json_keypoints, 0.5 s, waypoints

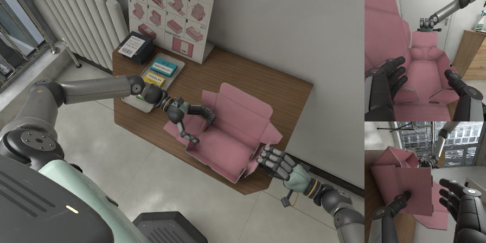R 527 -94 127, -12 99 -6, -1 6 100, 60, tips 0 -40 144, 23 38 146, 0 38 146, -23 38 146. L 498 133 94, 13 -98 -18, -99 -13 -3, 84, tips 0 51 145, 23 -50 147, 0 -50 147, -23 -46 147. Base. Camera 185 -116 913, 31 35 -88, 68 -73 -6
{"right": {"points": [541.3, -212.6, 133.8, 527.4, -96.0, 86.7, 526.5, -91.3, 166.4], "thumb": [0.0, -39.8, 144.4], "index": [23.0, 37.8, 146.4], "middle": [0.0, 37.8, 146.1], "ring": [-23.0, 37.9, 146.2]}, "left": {"points": [482.6, 250.4, 115.3, 446.8, 126.9, 92.1, 549.4, 139.9, 95.4], "thumb": [0.0, 51.3, 145.1], "index": [23.0, -49.7, 147.0], "middle": [0.0, -49.9, 146.9], "ring": [-23.0, -46.1, 146.6]}, "base": [0.0, 0.0, 0.000]}

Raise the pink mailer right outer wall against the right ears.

{"right": {"points": [539.4, -198.7, 84.0, 525.7, -82.2, 36.3, 524.6, -77.2, 116.6], "thumb": [0.0, -39.6, 144.6], "index": [23.0, 38.4, 146.2], "middle": [0.0, 38.8, 146.3], "ring": [-23.0, 37.9, 146.1]}, "left": {"points": [477.3, 250.0, 109.2, 440.3, 126.3, 87.6, 544.0, 139.4, 87.9], "thumb": [0.0, 52.0, 145.4], "index": [23.0, -50.1, 147.0], "middle": [0.0, -51.3, 146.9], "ring": [-23.0, -50.9, 147.3]}, "base": [-0.1, 0.5, 0.000]}
